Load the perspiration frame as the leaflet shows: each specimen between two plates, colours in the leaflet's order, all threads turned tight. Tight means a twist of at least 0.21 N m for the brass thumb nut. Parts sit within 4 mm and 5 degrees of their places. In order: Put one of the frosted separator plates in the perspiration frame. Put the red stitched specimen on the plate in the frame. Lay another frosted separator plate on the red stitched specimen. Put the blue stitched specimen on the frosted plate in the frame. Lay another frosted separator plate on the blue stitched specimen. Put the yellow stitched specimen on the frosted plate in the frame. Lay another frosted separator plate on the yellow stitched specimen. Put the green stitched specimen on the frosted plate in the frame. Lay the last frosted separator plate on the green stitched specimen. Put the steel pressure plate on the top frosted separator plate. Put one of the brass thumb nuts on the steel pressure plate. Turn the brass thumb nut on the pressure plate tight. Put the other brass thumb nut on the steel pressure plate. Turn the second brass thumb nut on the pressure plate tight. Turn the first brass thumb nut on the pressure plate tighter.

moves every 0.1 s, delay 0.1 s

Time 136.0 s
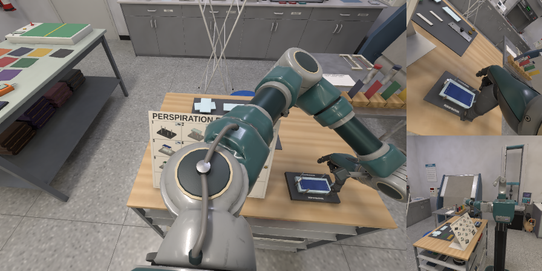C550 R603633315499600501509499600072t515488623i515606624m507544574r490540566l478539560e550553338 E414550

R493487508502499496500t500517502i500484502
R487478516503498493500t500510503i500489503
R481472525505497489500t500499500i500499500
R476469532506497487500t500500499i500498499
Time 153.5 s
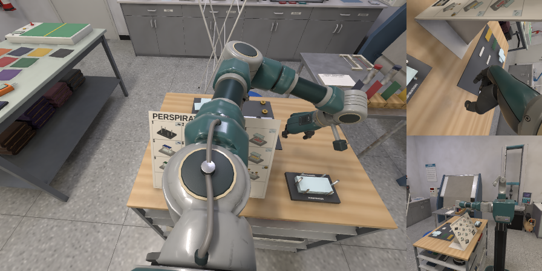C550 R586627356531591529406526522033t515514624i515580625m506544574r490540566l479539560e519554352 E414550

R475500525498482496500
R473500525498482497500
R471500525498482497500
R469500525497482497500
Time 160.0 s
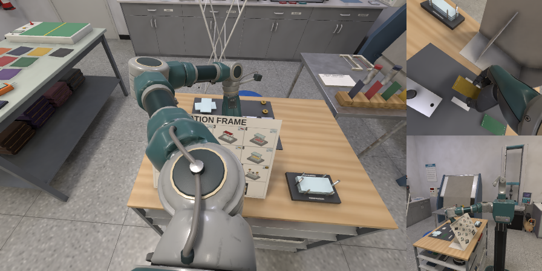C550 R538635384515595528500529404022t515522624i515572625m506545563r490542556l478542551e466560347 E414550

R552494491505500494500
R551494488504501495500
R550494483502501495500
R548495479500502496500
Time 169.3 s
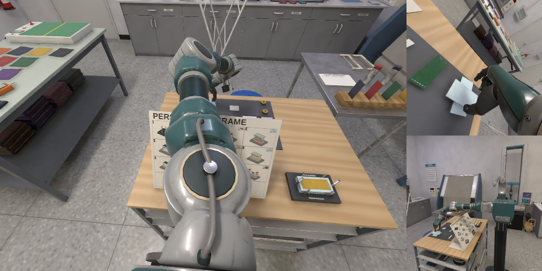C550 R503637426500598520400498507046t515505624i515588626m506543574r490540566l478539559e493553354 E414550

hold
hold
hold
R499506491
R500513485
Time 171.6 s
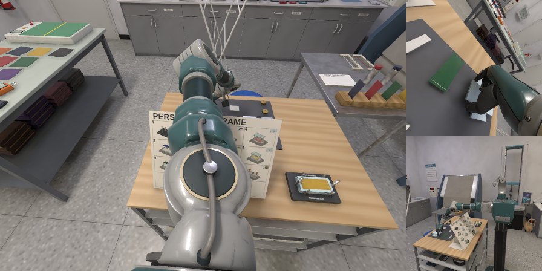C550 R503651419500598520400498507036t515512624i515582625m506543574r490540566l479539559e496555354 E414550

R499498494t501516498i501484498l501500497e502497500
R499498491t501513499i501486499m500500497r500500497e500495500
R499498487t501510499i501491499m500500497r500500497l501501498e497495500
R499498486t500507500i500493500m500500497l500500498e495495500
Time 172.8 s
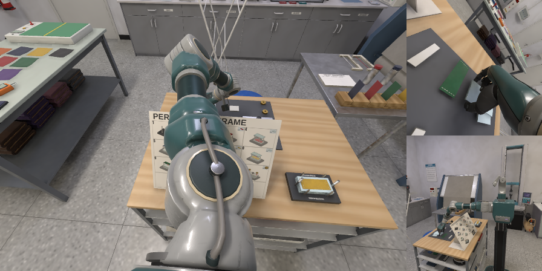C550 R502651413500598520400498507040t515509624i515585626m506544569r490540561l479539555e491552354 E414550

Ri500502500m500500501r500500501l501500501
R500499499m500500503r500500502l500500502
R500499504m500500504r500501503l501499502
R501499509m500500504r500501503l500500502
R501499512r500500502l500500502
R502498512r500500502
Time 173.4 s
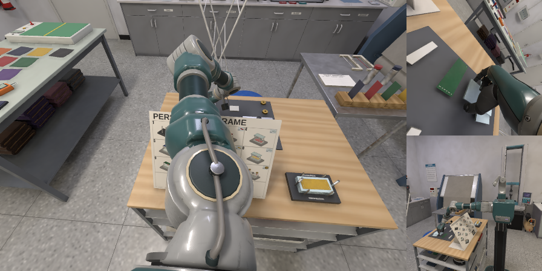C550 R502651416500598520400498507042t515508624i515585626m506543573r490541564l479539557e495553354 E414550

R501498507t500501500l500500502
hold
hold
Rt500502500i500498500
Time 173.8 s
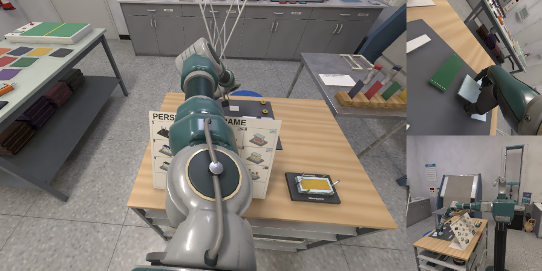C550 R503651419500598520400498507041t515508624i515585626m506544574r490541566l479539559e497554354 E414550

Rt500508500i500492500
Rt500502500i500498500
Rt500510499i501490499m500500499r500500499l500500499
Rt501519497i502482497m500500497r500500497l501500497
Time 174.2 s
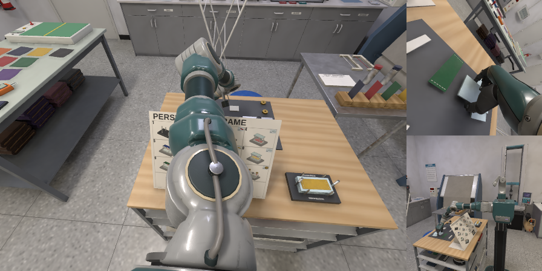C550 R503651419500598520400498507036t515512624i515582626m506544574r490541566l479539559e497554354 E414550

Rt502526495i503475495
Rt502525496i502476496m500500497r500500497l501501497
Rt502527495i502473495m500500497r500500497l501501497
Rm500500497
Rm500500497r499500497l500500498
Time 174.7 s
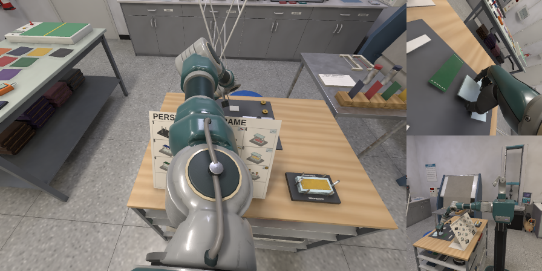C550 R503651419500598520400498507034t515513624i515580625m506544569r491541561l479540555e497554354 E414550

Rm500500497r499500497l500500498
R500497497
R500490497m500500497r500501497l500501498
R500483497
R504476494501498498500
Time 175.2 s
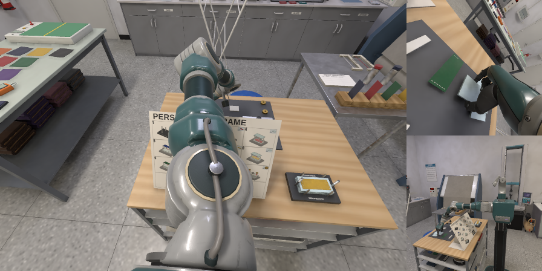C550 R503649419500598520400498507034t515513624i515580625m506544565r490541558l479540552e494553354 E414550

R511473489503496497500m500501498r500501499l500501499
R522480482505491494500
R532490475506487491500
R539496472505486489500r500502499
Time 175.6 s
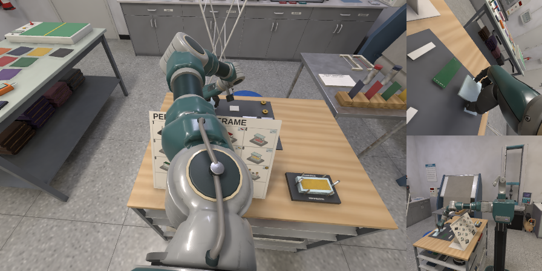C550 R508641415503597525400503501034t515513624i515580625m506545563r490542556l478541551e488550353 E414550

R540497472505486489500
R541498472504485489500
R541498472503485488500
R542498472501485488500
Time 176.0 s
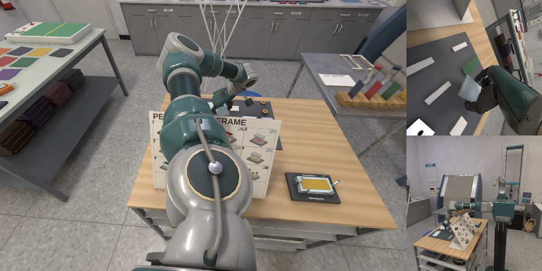C550 R527639403513593534405521478034t515513624i515580625m506545563r490543556l478542551e486550353 E414550

R543498473500485488500
R545497473499485488500
R545497473497485488500
R546496473495486488500
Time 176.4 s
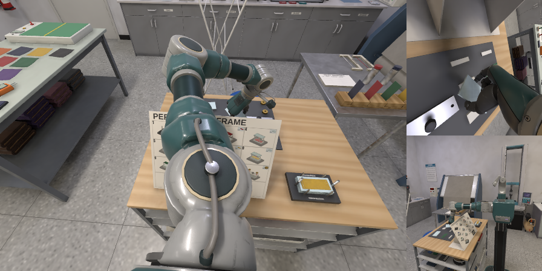C550 R543639394520590538415535461034t515513624i515580625m506545563r490543556l478542551e488552354 E414550

R546496473494486489500
R546495472492486490500
R546495471491485492500
R545494468489485494500
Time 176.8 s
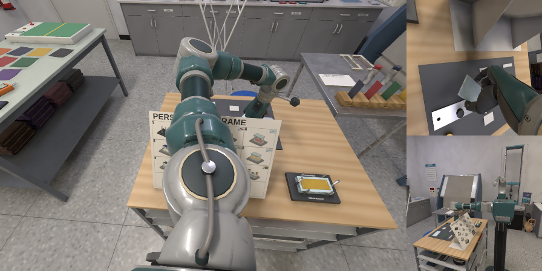C550 R565637381526590535434543439034t515513624i515580625m506545563r490543556l478542551e498553354 E414550

R543494465488486496500
R540493463488486498500
R538493460489485501500
R534493456489485504500
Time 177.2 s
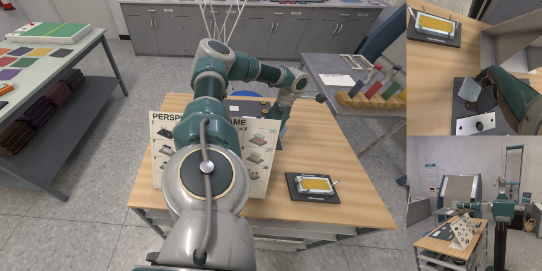C550 R583635366523594526451534420034t515513624i515580625m506545563r490543556l478542551e510554354 E414550

R531493454489486506500
R527494452490487508500
R525494450491487509500
R522494449492487510500
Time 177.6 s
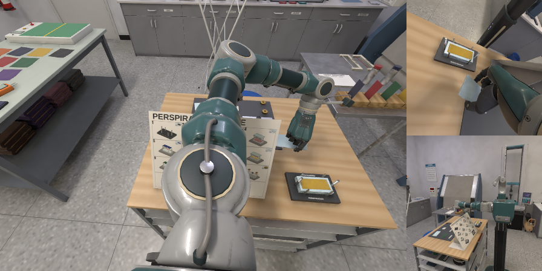C550 R595633347509598515466517407034t515513624i515580625m506545563r490543556l478542551e522554351 E414550

R520494449492487511500
R518496449493488513500
R517497451495489513500
R513499459496491511500
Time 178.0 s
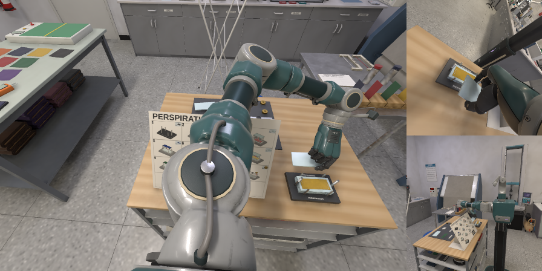C550 R602632328492599506480504402034t515513624i515580625m506545563r490543556l478542551e531555349 E414550

R508500470497493508500
R503501482498496504500
R501501491499498502500
R499501496
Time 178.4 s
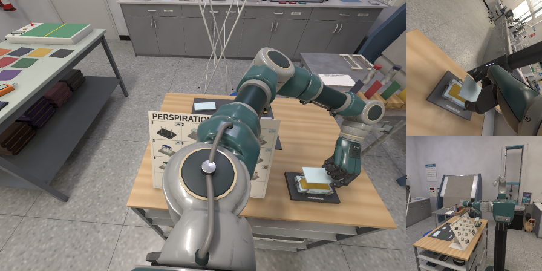C550 R606632314479598500491499400034t515513624i515580625m506545563r490543556l478542551e539556345 E414550

hold
hold
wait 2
R499499500
R499499501
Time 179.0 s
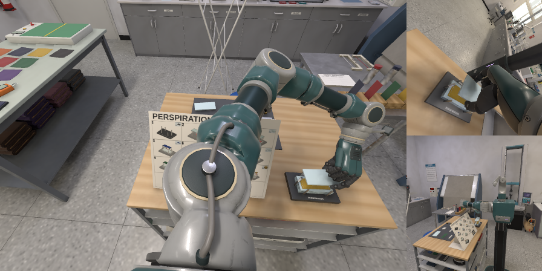C550 R606632314478598500491498400034t515513624i515580625m506545563r490543556l478542551e540556345 E414550

R498500501
hold
hold
R499499499
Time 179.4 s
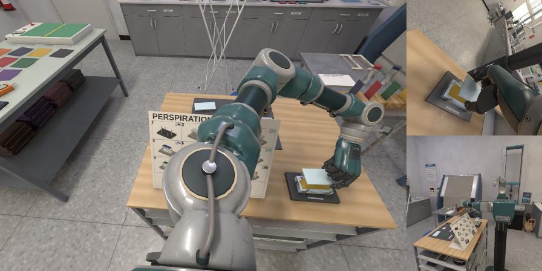C550 R606632314478598500491498400034t515513624i515580625m506545563r490543556l478542551e539556345 E414550

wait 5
R499499499500500496500
R500499499501501493500
R500499499501501492500
R500500499500500493500
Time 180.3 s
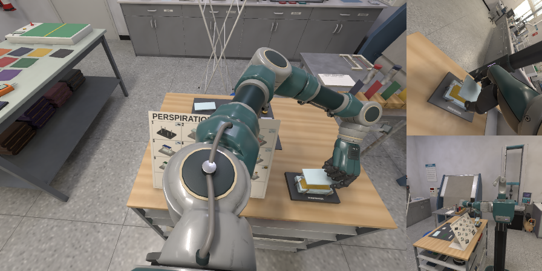C550 R606632314486599501490500400034t515513624i515580625m506545563r490543556l478542551e537555346 E414550

R499506499500500495500
R499511499
R499514499
R499514499
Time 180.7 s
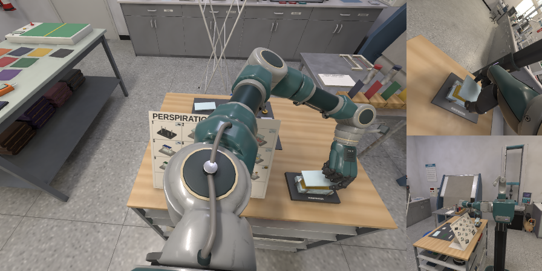C550 R607636314490600501490500400034t515513624i515580625m506545563r490543556l478542551e536556347 E414550

R499512499
R498511499
R498510499
R498509499
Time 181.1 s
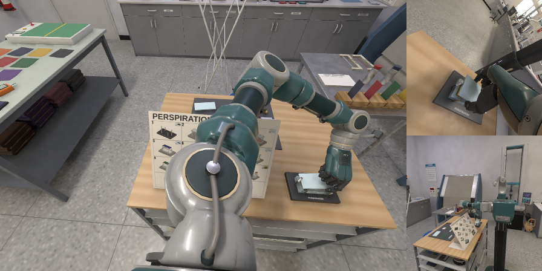C550 R607641315490600501490500400034t515513624i515580625m506545563r490543556l478542551e537558346 E414550

R498509499
R498509499
R499508499
R499508499t501521497i502480497
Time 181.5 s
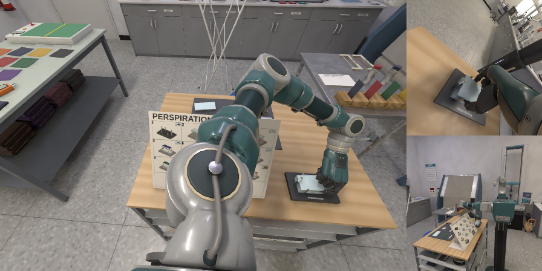C550 R606646314490600501490500400034t515513624i515580625m506545563r490543556l478542551e538559345 E414550

R499505499t500507500i500493500
Rt500499500i500501500
R499500499t500499500i500501500
Rt500498500i500502500
Rt500498500i500502500
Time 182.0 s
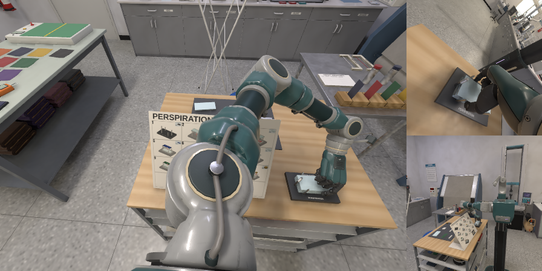C550 R606647315490599501490500400037t515511624i515582625m506545563r490543556l478542551e539560345 E414550

Rt500495500i500505500m500500502r500499501l500499501
Rm500499506r500499502
Rt500498500i500502500m500498507r500498506l501498505
Rm500499507r500499504l501499504
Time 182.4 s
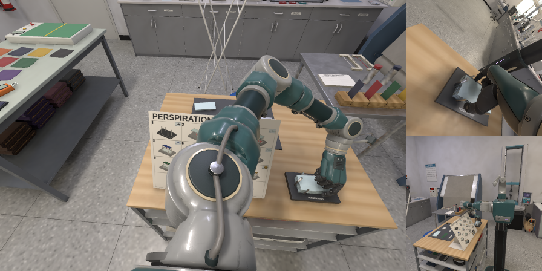C550 R606647314490599501490500400044t515507624i515587625m506544566r490542557l478541552e539560345 E414550

R499497499m500500506r500498507
R498489499l501499503
R497479499r500499504
R490474500499500497500m500500501l500499503
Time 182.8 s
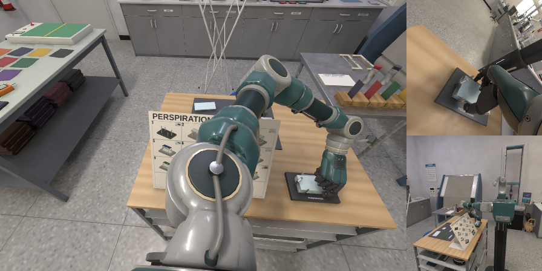C550 R606644314490600501490500400043t515507625i515586625m506543573r490540564l479539557e537559346 E414550

R483473502499500494500r500500501
R480477502499499494500
R483482501499499495500l500501501
R490491500499500497500
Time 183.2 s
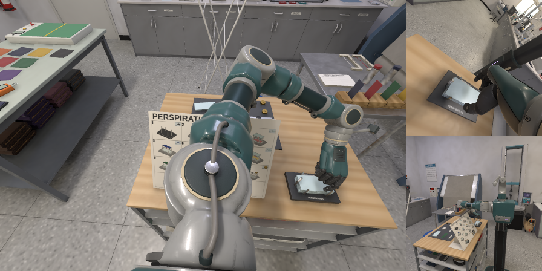C550 R601634315497600500491499400043t515507625i515586625m506543574r490540566l479538559e525555351 E414550

hold
hold
hold
hold
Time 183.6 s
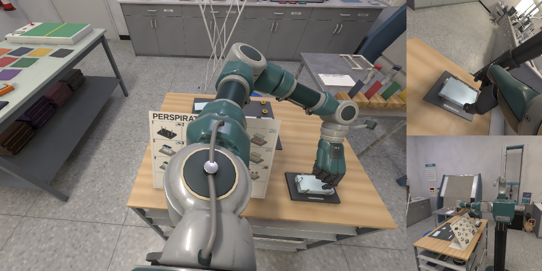C550 R599633315499600499491499400043t515507625i515586625m506543574r490540566l479539559e524555351 E414550

R496494508502503499500t500504500i500496500
R494489518504507498500
R491489528506511497500i500495500
R489493534508514497500t500504500i500497500
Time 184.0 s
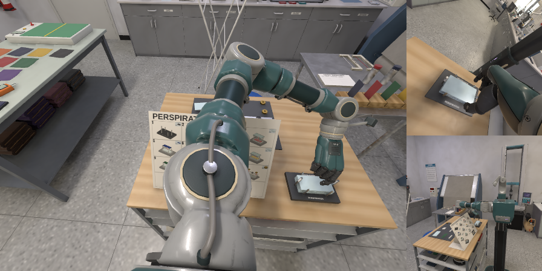C550 R598631319501600501486501401039t515510625i515584625m506543574r490540566l479539559e522554352 E414550

R487495538509515498500t500507500i501492500
R486496540510516498500t500501500i500499500
R484498540510516499500t500505499i500494499
R483499540510516499500t500498500i500503500
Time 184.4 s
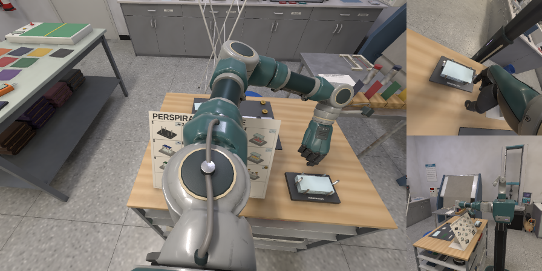C550 R593629337507599514463515408031t515514625i515578626m506543574r490540566l479539559e518554353 E414550

R482500540510517500500
R481500540510517501500
R480501540510517501500
R479501541509517501500
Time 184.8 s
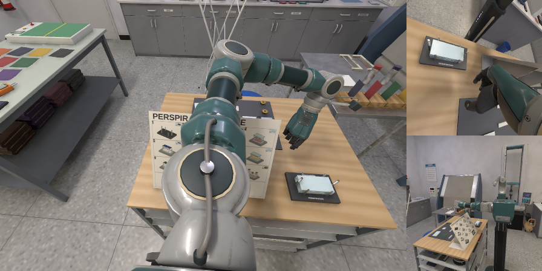C550 R586629355511596524442526423033t515513625i515580626m506543574r490540566l479539559e515553353 E414550

R477502540509517502500
R476502539509516503500
R475502538509516504500
R475502538508517504500
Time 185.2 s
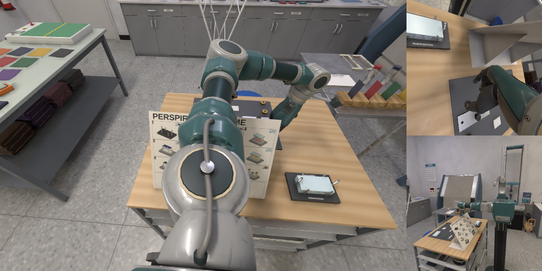C550 R577630373516593532425532443034t515513625i515580626m506543574r490540566l479539559e511553354 E414550

R474503536508517504500
R473503535508517505500
R474503533508517505500
R474502531507517505500
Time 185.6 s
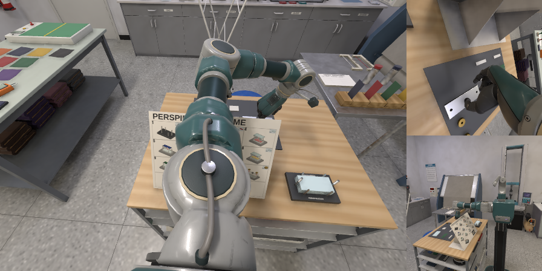C550 R568631387518591537412532464034t515513625i515580626m506543574r490540566l479539559e508553354 E414550

R474502529506517506500
R473503527506517507500
R474503525506517507500e489502499
R474503523505516507500e487502499
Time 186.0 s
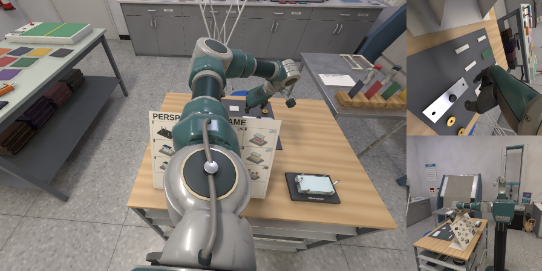C550 R558632400520590540404526490034t515513625i515580626m506543574r490540566l479539559e503553354 E414550

R474502520504516507500e487501499
R475502518504517507500e487498499
R476502516504517508500e487498498
R476502514503517508500
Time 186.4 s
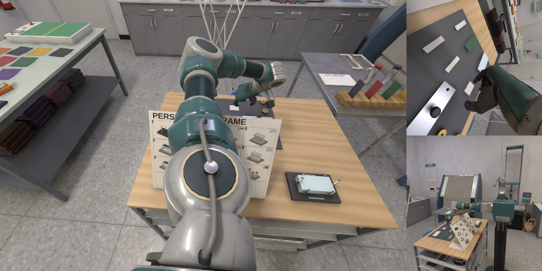C550 R546633410521589540403515518034t515513625i515580626m506543574r490540566l479539559e495552354 E414550

R476502511502517508500
R476502509502517508500
R478502507502517508500
R479502504501517508500
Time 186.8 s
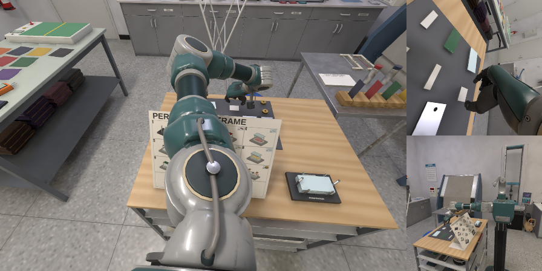C550 R537634415520591537409503542034t515513625i515580626m506543574r490540566l479539559e488551354 E414550

R479502502500517508500
R479502500500517508500
R481501498499517508500
R481501497499517508500
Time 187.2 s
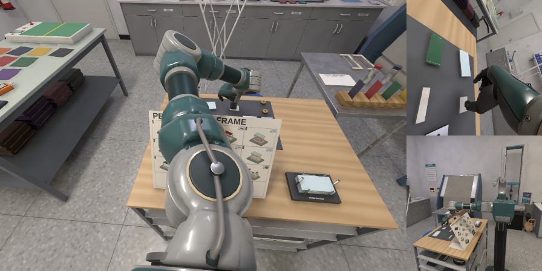C550 R528635416517593532423493563034t515513625i515580626m506543574r490540566l479539559e481548352 E414550

R481501496498517508500e484497496
R481502494498517508500
R483501492498517507500
R483501491497517507500
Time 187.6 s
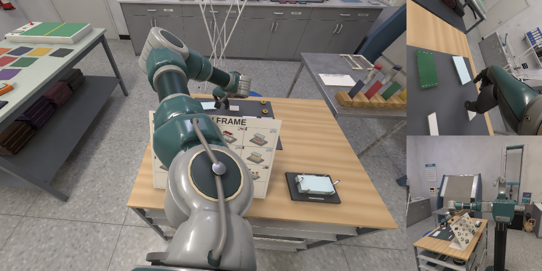C550 R520637414514596525442487580034t515513625i515580626m506543574r490540566l479539559e473545350 E414550

R484501490496517507500
R484501490496517507500
R484501488496517506500
R484501487496517506500
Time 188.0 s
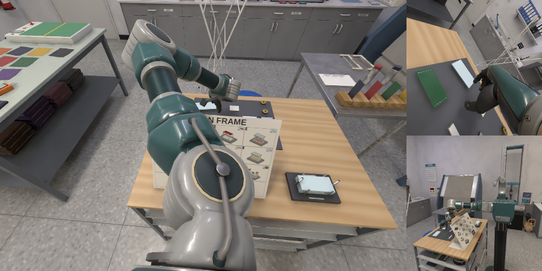C550 R513637410509598517465487593034t515513625i515580626m506543574r490540566l479539559e467540347 E414550

R485501487495517506500
R486501487495517506500
R486502486494517505500
R486502485494516504500
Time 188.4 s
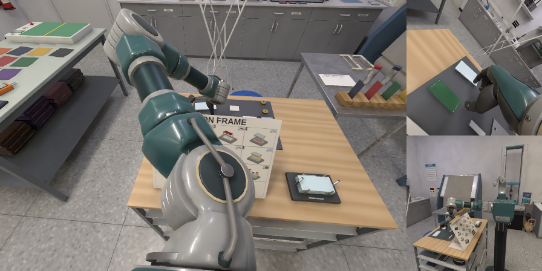C550 R507638405504599509487491599034t515513625i515580626m506543574r490540566l479539559e463536344 E414550

R489501487495513503500
R493500490497509502500
R497501494498506501500
R498501497499503501500
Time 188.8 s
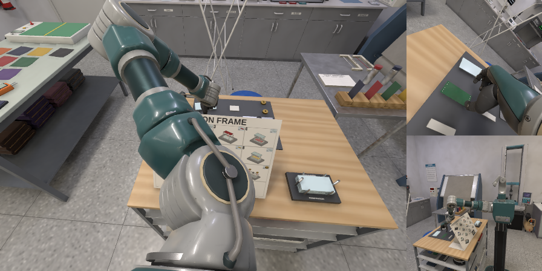C550 R502639400500600502508498600034t515513625i515580626m506543574r490540566l479539559e459531341 E414550

R499500498
hold
hold
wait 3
R503500499
